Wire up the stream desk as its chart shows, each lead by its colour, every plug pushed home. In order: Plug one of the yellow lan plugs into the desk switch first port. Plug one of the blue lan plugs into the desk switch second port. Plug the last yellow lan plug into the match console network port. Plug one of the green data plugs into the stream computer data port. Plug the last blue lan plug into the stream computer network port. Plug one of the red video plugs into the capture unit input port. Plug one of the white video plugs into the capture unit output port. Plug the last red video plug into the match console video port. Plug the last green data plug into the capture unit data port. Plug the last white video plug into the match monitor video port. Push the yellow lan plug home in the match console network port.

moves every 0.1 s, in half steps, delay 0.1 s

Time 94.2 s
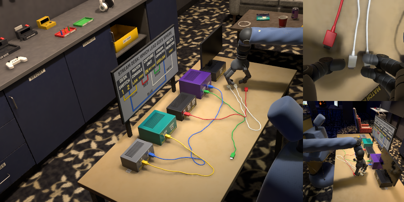C535 R593797704483598502402483491031t500473659i515526660m485526660e701705645

R502528492e507526514
R499512494
hold
hold
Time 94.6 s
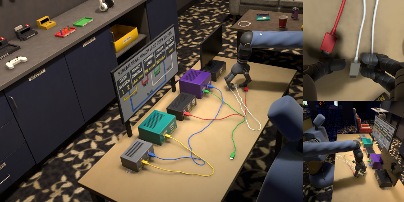C535 R593802703482598502402483489029t500474658i515525660m485526660e704710648

Rt500504500i500495500m500495500
R498498498
Ri500495500m500495500
Rt500503500i500495500m500495500
Ri500495500m500501500
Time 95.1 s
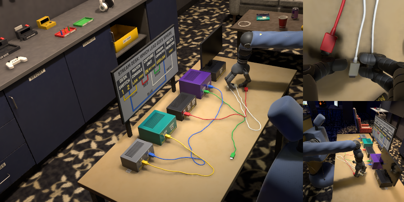C535 R593803703482598502402482489021t500477658i515520660m485521660e704710648

Rt500503500i500495500m500501500
Rt500503500i500495500m500502500
Rt500504500i500495500
Rt500504500i500495500
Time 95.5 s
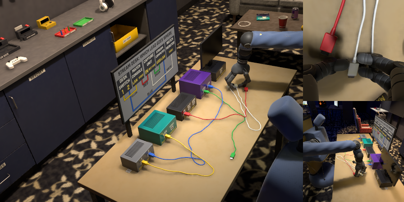C535 R593803703482598502402482489014t500481658i515514660m485521660e704710648

Rt500499500i500500499
Rt500504497i500496497m500495498
Rt500510494i500492495m500490496
Rt500514492i500488494m500487495
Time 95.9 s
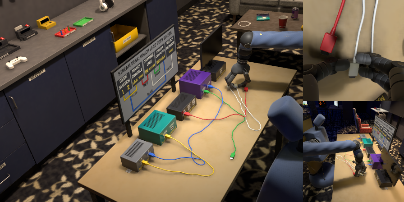C535 R593803703482598502402482489012t500482658i515513660m485521660e704710648

Rm500489495
R497482493t500515491i500487493m500488495
R491454486500496500500
R489448485
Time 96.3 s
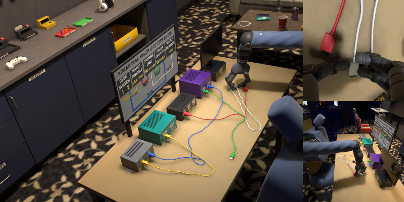C535 R593801703482598502402482489011t500482659i515512660m485519659e704710647

R494472491
hold
hold
hold
